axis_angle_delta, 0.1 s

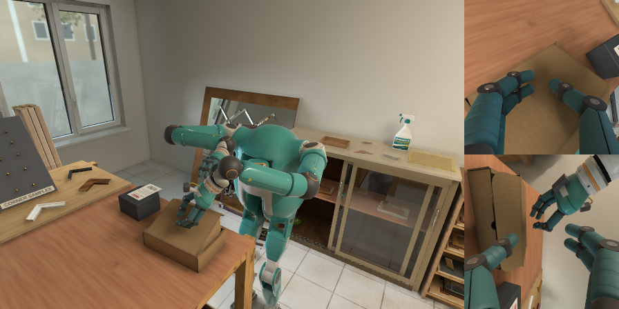R 519 24 183, 92 27 -29, 27 10 96, 66, tips 0 -42 146, 12 41 147, -12 41 147. L 661 48 124, 37 -52 -77, -56 -78 26, 20, tips 0 19 146, 12 -18 147, -12 -18 147. Base. Camera 1150 588 637, -75 -54 -38, -59 81 2

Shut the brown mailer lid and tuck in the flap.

right position: 1.1 0.2 1.1; rotation: -0.28 0.96 0.00 1.6; gripper: 6.6; thumb: 0.0 0.0 0.0; index: 0.0 0.0 0.0
left position: 0.6 0.3 0.4; rotation: 0.74 0.46 0.49 0.1; gripper: 2.7; thumb: 0.0 0.5 0.0; index: 0.0 -0.5 0.0; middle: 0.0 -0.5 0.0
base: 0.0 0.0 0.0
